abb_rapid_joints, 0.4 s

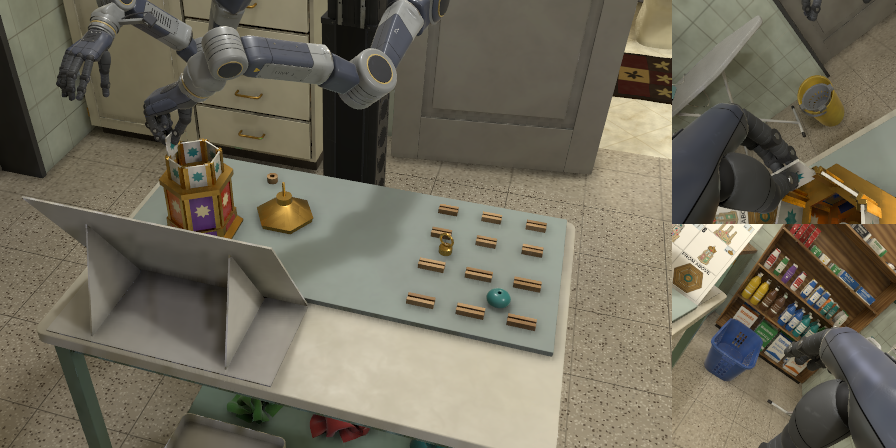R joints 96 32 -44 113 66 -79 -29, 421 -431 1004, 42 5 -90, 90 9 43, 96, tips 15 -12 123, 21 106 124, 4 106 125, -13 107 122, -28 104 102. L joints -7 82 -46 41 79 -80 -45, 587 -126 1056, 1 -9 -100, -9 99 -9, 0, tips 15 -42 123, 24 -53 126, 6 -53 124, -10 -43 56, -22 -42 51. Torso joints 570. Base. Camera 1598 583 1813, -73 -27 -63, -35 94 1
T_ROB_R: MoveAbsJ [95.7,31.9,-44.4,112.9,65.8,-79.4,-28.9], vmax, fine, tool0;
T_ROB_R: g_MoveTo 96.0;
T_ROB_R: Set_thumb [15.0,-12.0,123.1];
T_ROB_R: Set_index [21.1,105.6,124.2];
T_ROB_R: Set_middle [4.0,106.3,125.3];
T_ROB_R: Set_ring [-12.5,106.7,121.6];
T_ROB_R: Set_little [-28.1,104.4,102.2];
T_ROB_L: MoveAbsJ [-7.2,82.4,-45.8,40.9,79.4,-80.5,-44.5], vmax, fine, tool0;
T_ROB_L: g_MoveTo 0.0;
T_ROB_L: Set_thumb [14.8,-42.2,123.3];
T_ROB_L: Set_index [24.0,-52.9,125.5];
T_ROB_L: Set_middle [6.0,-53.5,124.5];
T_ROB_L: Set_ring [-10.4,-43.1,55.6];
T_ROB_L: Set_little [-22.0,-41.8,50.9];
Set_torso [569.7];
Set_base [0.0,0.0,0.0];

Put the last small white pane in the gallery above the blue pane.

T_ROB_L: MoveAbsJ [-7.7,80.7,-45.5,38.7,79.5,-79.8,-46.4], vmax, fine, tool0;
T_ROB_L: Set_thumb [21.1,-85.4,93.3];
T_ROB_L: Set_index [16.3,-26.3,110.4];
T_ROB_L: Set_middle [3.6,-30.5,109.4];
T_ROB_L: Set_ring [-10.6,-43.4,55.3];
T_ROB_L: Set_little [-21.5,-41.7,50.8];
Set_base [-0.3,0.2,0.0];
